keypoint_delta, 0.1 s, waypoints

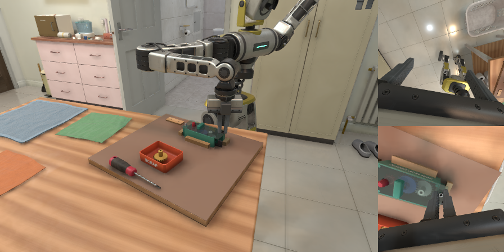R 115 398 718, 0 100 0, 100 0 -1, 9. L 703 25 1059, 0 100 0, -76 0 -65, 110. Base. Camera 1400, 0 47 88, 100 0 0

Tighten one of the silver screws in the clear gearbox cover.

R500499500507501511492501489 L500500500 B500500500
